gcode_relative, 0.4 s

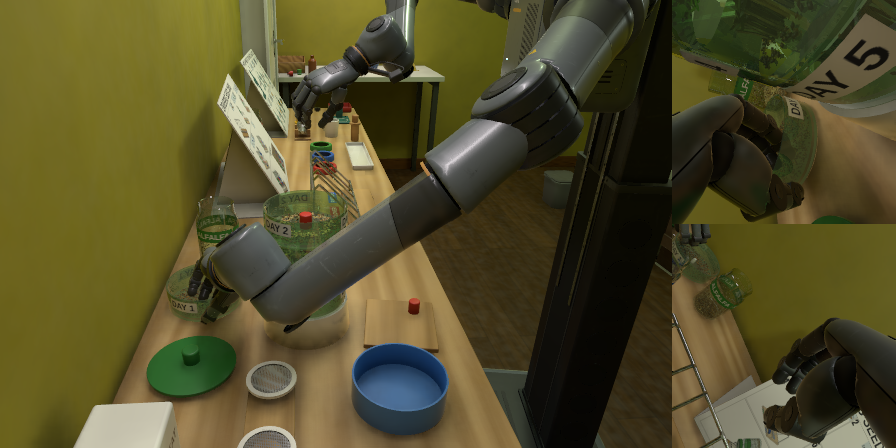R 520 -41 1027, 34 -17 -93, 78 60 18, 23, tips 17 27 124, 25 66 125, 6 67 125, -14 67 121. L 632 377 834, 51 -6 -86, -17 97 -17, 23, tips 17 -27 123, 25 -66 124, 6 -66 124, -14 -67 121. Base. Camera 384 983 1273, 8 -90 -43, -100 -9 1

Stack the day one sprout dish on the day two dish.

T1 G91 G1 X0.0 Y0.0 Z0.0 A0.0 B0.0 C0.0 S22.7
T2 G91 G1 X0.0 Y0.0 Z0.0 A0.0 B0.0 C0.0 S10.8
T2 M100 (thumb) 0.1 -6.6 -0.1
T2 M100 (index) -0.5 6.1 0.2
T2 M100 (middle) 0.0 7.5 -0.1
T2 M100 (ring) 0.2 6.6 0.0
